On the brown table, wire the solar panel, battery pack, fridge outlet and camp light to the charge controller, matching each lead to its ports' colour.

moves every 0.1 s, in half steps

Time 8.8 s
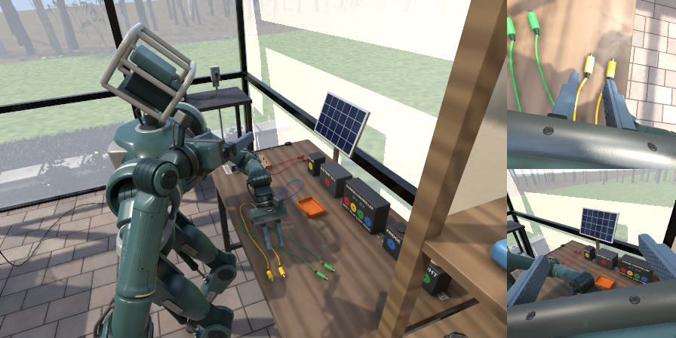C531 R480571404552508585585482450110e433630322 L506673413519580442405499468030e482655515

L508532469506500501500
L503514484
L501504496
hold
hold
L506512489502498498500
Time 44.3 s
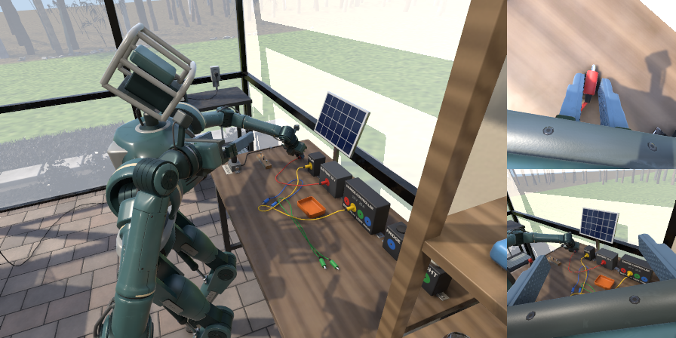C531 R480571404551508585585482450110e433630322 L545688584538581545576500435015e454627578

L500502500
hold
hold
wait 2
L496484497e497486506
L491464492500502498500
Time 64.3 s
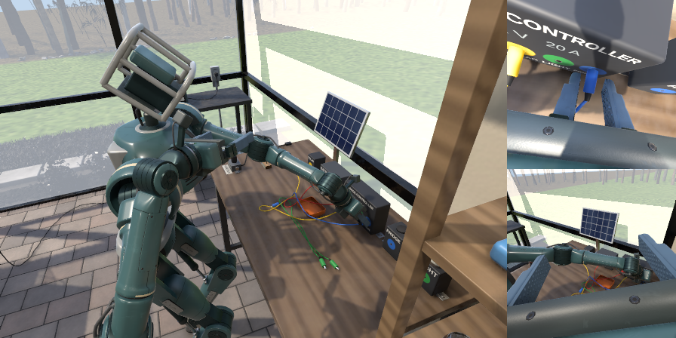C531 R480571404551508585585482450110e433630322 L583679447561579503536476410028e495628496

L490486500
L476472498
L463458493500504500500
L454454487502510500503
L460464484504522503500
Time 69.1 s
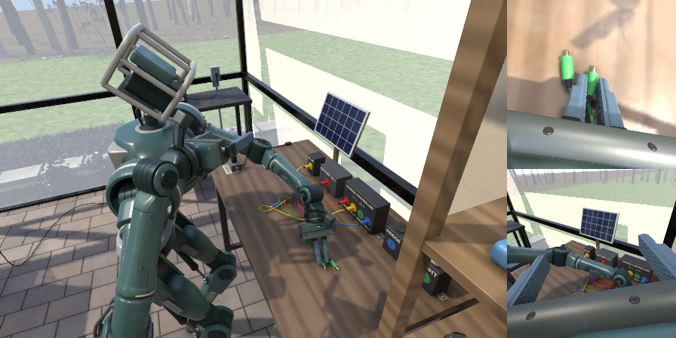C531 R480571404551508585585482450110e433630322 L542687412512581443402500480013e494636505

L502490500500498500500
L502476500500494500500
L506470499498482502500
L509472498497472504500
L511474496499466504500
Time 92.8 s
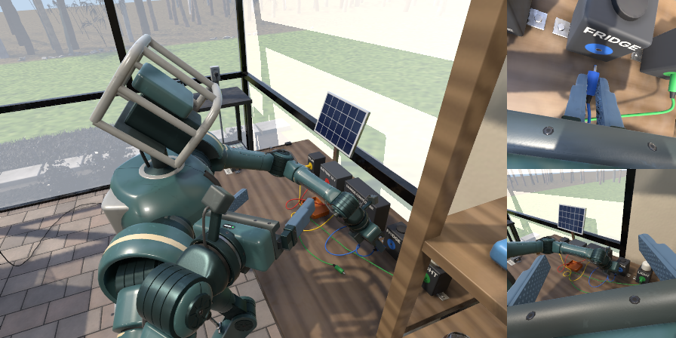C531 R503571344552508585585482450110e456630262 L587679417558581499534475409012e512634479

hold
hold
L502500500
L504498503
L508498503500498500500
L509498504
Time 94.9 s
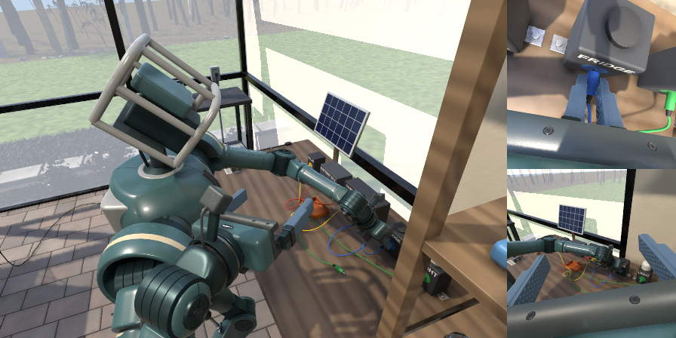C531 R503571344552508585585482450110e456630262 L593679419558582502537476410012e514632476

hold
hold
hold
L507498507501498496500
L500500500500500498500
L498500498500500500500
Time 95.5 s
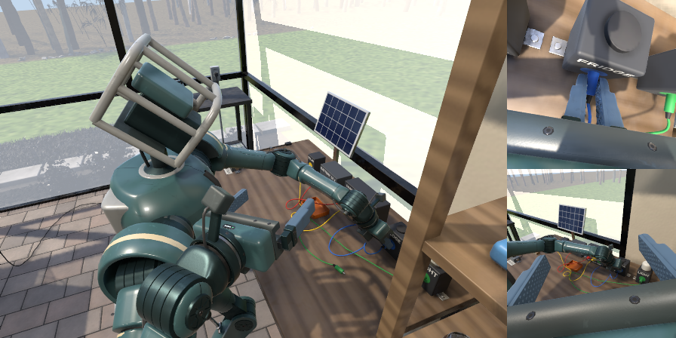C531 R503571344552508585585482450110e456630262 L594679420558581501536476410012e514632476

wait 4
L496500497
hold
hold
hold
L500500500500500500500
hold
hold
hold
L500500500500500500516
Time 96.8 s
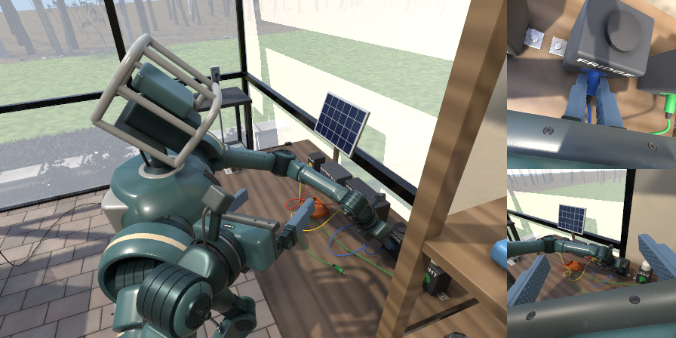C531 R503571344552508585585482450110e456630262 L594679420558581502537476410012e514633476

hold
hold
hold
L494494499
L482480499500502502500
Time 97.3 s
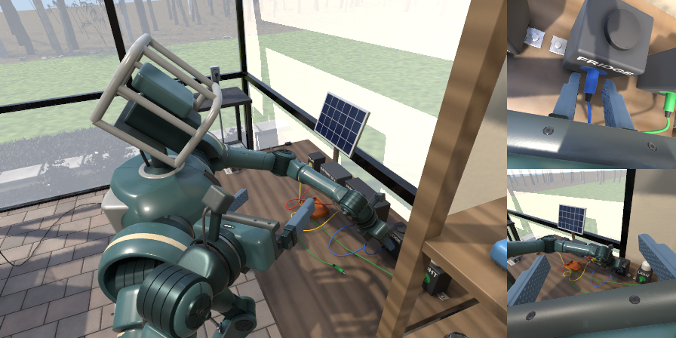C531 R503571344552508585585482450110e456630262 L593678419558581502536476410028e514632476

L470464499
L456454496500506500500
L450456495502512500500
L456472494504524501500
L465486494506534501500
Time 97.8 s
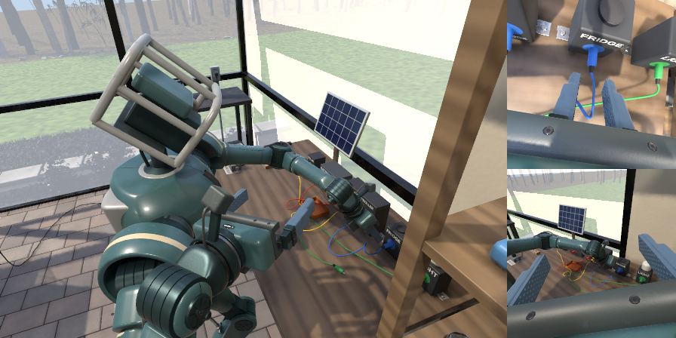C531 R503571344552508585585482450110e456630262 L582668418558581495524478406028e512629484

L467494492508538501500
L465496490508538499500
L463498489506536499500
L463500491506536499500
L463502491506538499500
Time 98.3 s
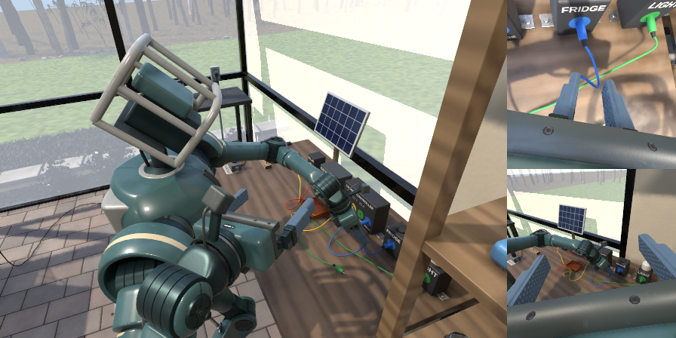C531 R503571344552508585585482450110e456630262 L572667416555582482490484402028e508628491

L463506489506538499500
L465508490506538499500
L465510492506538499500
L467512494505536497500
L467514492505536495500e486492520
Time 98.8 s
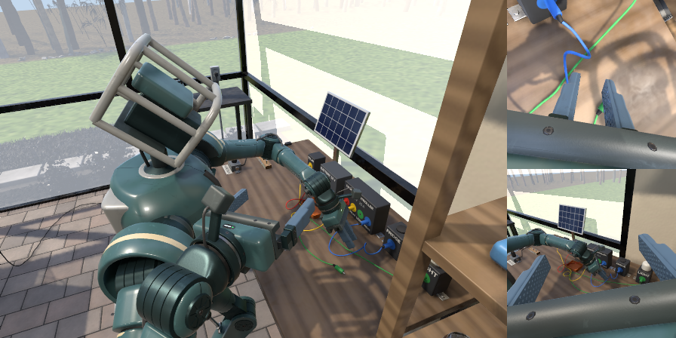C531 R503571344552508585585482450110e456630262 L563670413548581468457490410028e504627497

L467516490505538497500
L467516492505538497500
L465518492505536495500
L465520492505536495500
L467518492503536494500
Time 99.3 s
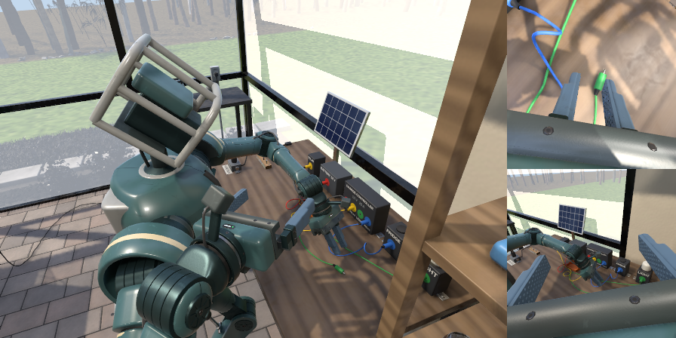C531 R503571344552508585585482450110e456630262 L554674411540581457429497429028e500626502

L471516493503532496500
L478512496503522496500
L486508498500514498500
hold
L500500500500502500500
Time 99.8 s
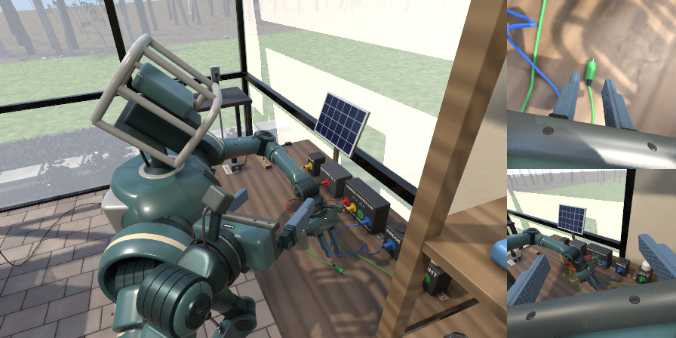C531 R503571344552508585585482450110e456630262 L550677410535581452419499441028e498626504

hold
hold
L500500500
hold
hold
L502500500
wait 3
L506512489
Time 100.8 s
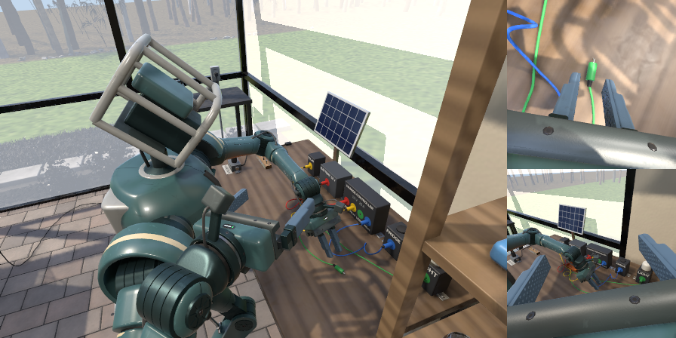C531 R503571344552508585585482450110e456630262 L550676410535581452419500441028e498626504

L514524478502498500500
L515536474
L512538480
L506538489
L503532496500500498472
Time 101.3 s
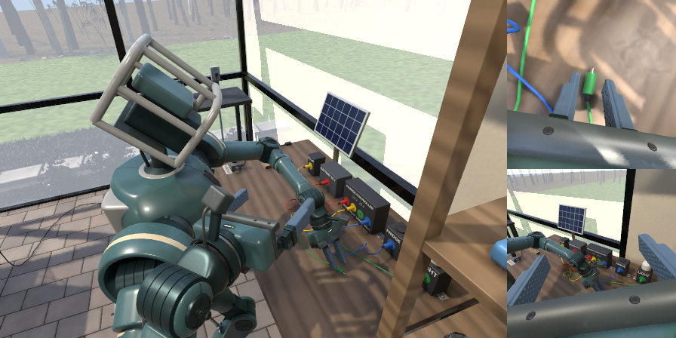C531 R503571344552508585585482450110e456630262 L553685405535581453420500440028e502631498

L500520500
L500508500500500500500
hold
hold
L502486500500498500500
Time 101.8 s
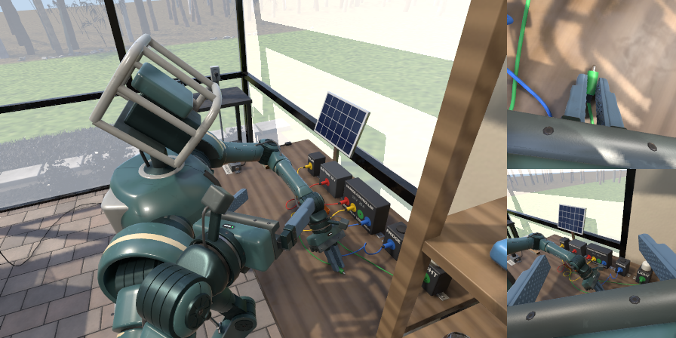C531 R503571344552508585585482450110e456630262 L554688405535581453420500440013e501633497

L502470502500494500500e503484505
L504454509498484502500e503478509
L509448518497472504500
L513446529497466504500
L513450539495464503500
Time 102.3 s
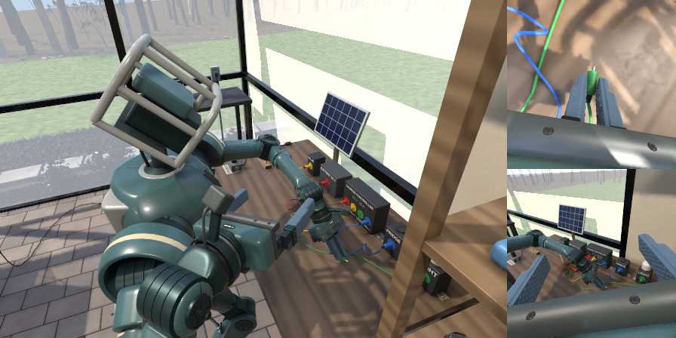C531 R503571344552508585585482450110e456630262 L555676409541581459432497427013e501628500

L514460547495462503500
L513470553495462503500
L514478557496462501500
L515482562496462501500
L515490566496462501500
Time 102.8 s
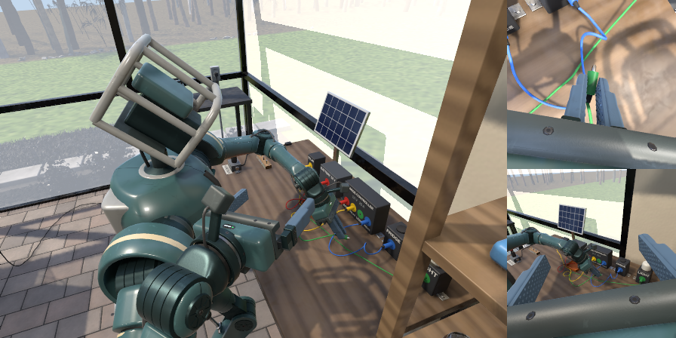C531 R503571344552508585585482450110e456630262 L559669423552581471461492408013e496626506

L515498566494462501500e475490524
L513508565494462501500
L513512565496462501500
L513518563496462501500
L516522560494464499500
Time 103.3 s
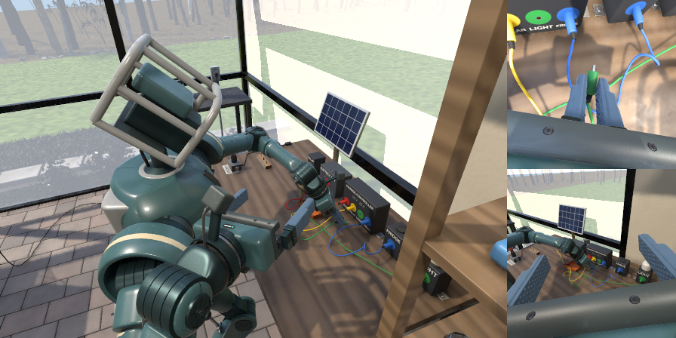C531 R503571344552508585585482450110e456630262 L562670440558580487495487401013e490625511

L518526556494464499500
L524524549496464499500
L535524541496464499500
L541524532496468497500
L535520521496474497500
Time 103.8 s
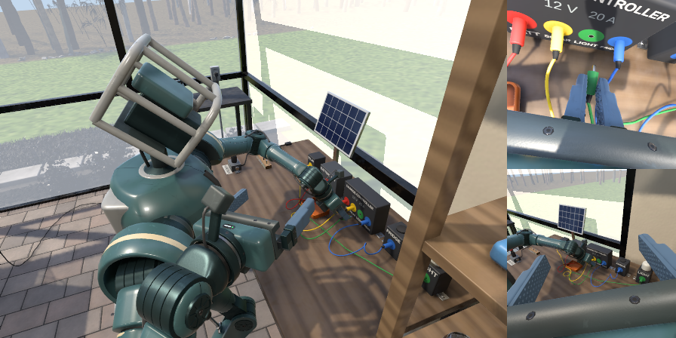C531 R503571344552508585585482450110e456630262 L570677453560580502527482405013e490629510

L524512512498482500500
L513506506
L506502501500498500500
hold
hold
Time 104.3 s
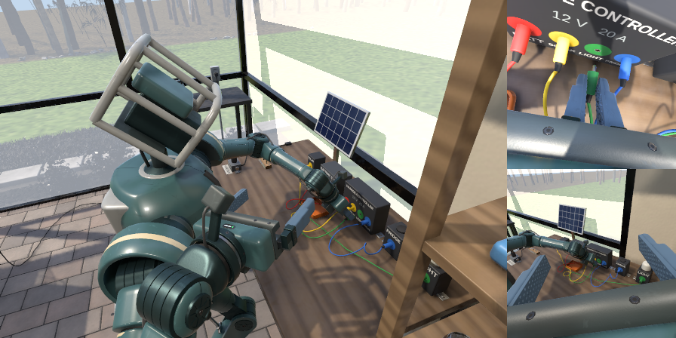C531 R503571344552508585585482450110e456630262 L574679454560580506534481408013e492630508

hold
L502498502
L506498503
L509498504500502502500
L510498502
L508498503
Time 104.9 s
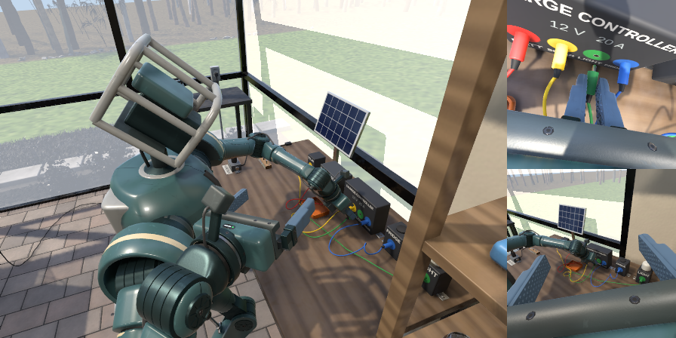C531 R503571344552508585585482450110e456630262 L575679455559580506534482408013e492630507

L508498503
L508498503
L508498501
L509500504
L509500504
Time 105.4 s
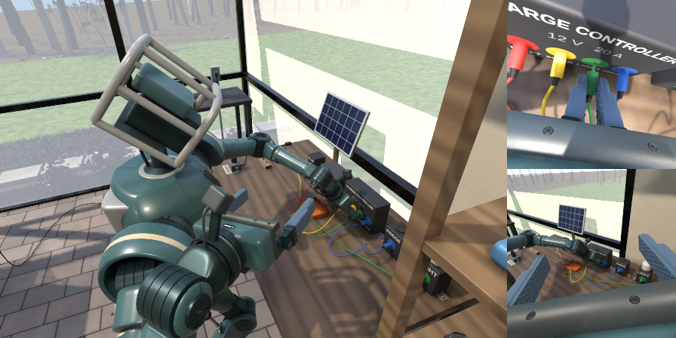C531 R503571344552508585585482450110e456630262 L578678456559580506534481408013e493630507

L509500504
L509500504
L511500506500500498500
L513498506
L515498509501498496500
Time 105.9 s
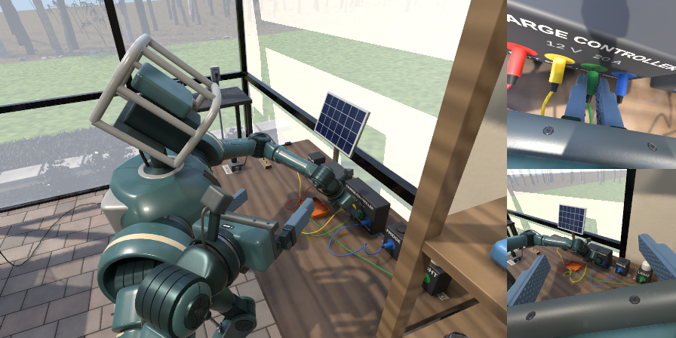C531 R503571344552508585585482450110e456630262 L579678457559580505533481408013e493630506

L518498511e504494499
L520498512501498494500
L524498514
hold
hold
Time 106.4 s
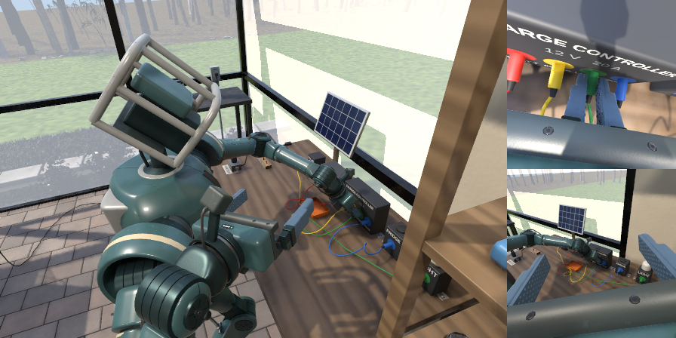C531 R503571344552508585585482450110e456630262 L580678457559580504533481408013e494629506

hold
L505498505502498498500
L498500500502500500500
L496500497500500500500
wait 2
L500500500500500500500
hold
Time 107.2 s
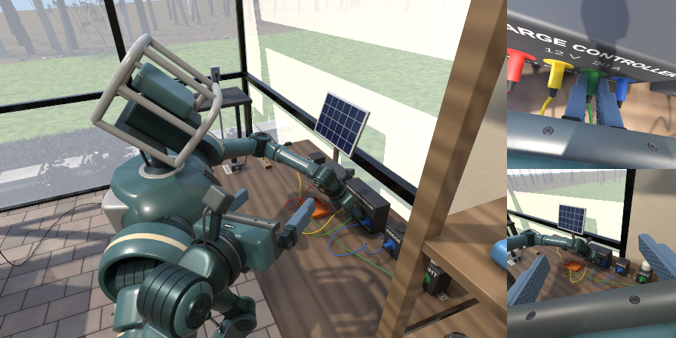C531 R503571344552508585585482450110e456630262 L580678457560580505533481408013e494629506

hold
hold
L498500500500500500515
hold
hold
hold
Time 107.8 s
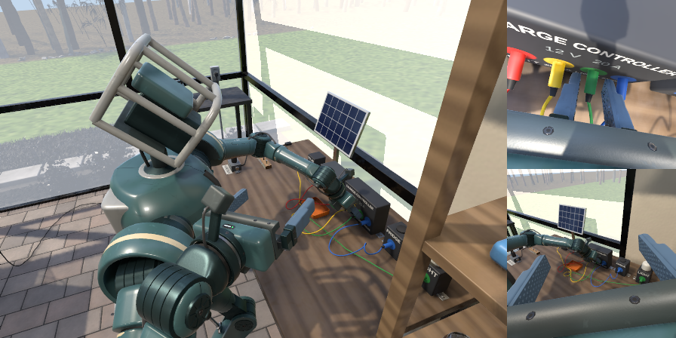C531 R503571344552508585585482450110e456630262 L580678457560580505533481408028e494629506

L496494499
L484480497
L466462496
L442448496504500501500
L422446494508500501500
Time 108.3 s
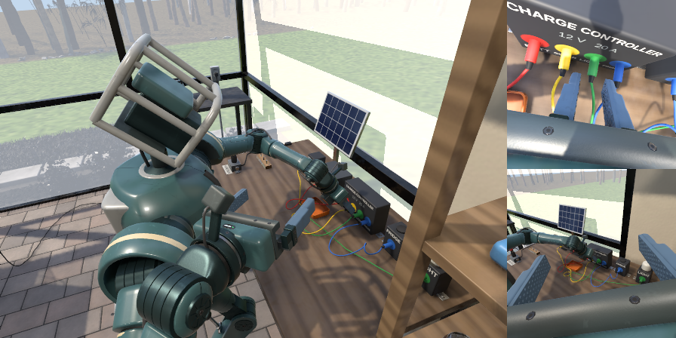C531 R503571344552508585585482450110e456630262 L571670456560580506533483407028e491627510

L404458493514498501500
L396470493520498500500
L396478493521498498500
L409480496518498499500e495492505
L431486498514498501500e499494504
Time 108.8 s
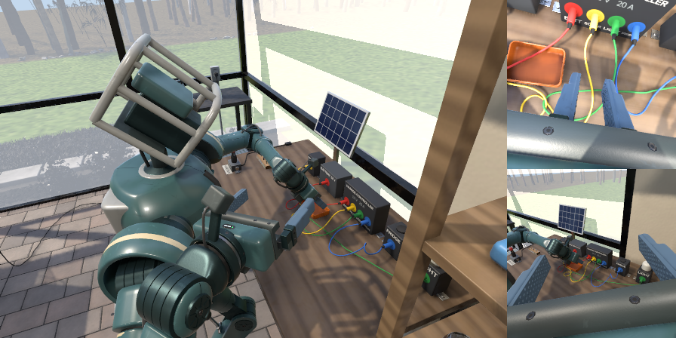C531 R503571344552508585585482450110e456630262 L545662454560577520534497406028e486624514

L456492498508498499500e502496498
L480498498504500501500
hold
hold
hold
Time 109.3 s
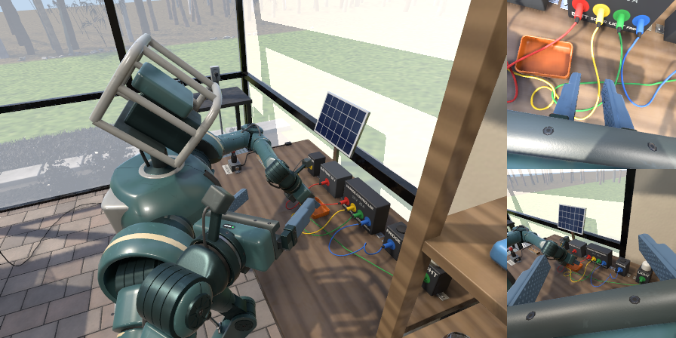C531 R503571344552508585585482450110e456630262 L542662454560577522534500406028e486623514

hold
hold
hold
hold
hold
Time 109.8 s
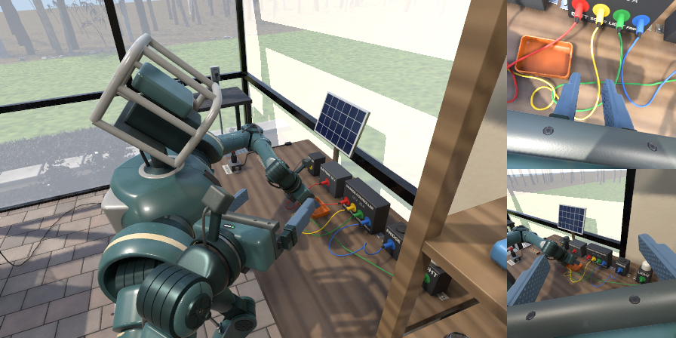C531 R503571344552508585585482450110e456630262 L542662454560577522534500406028e487623514

done
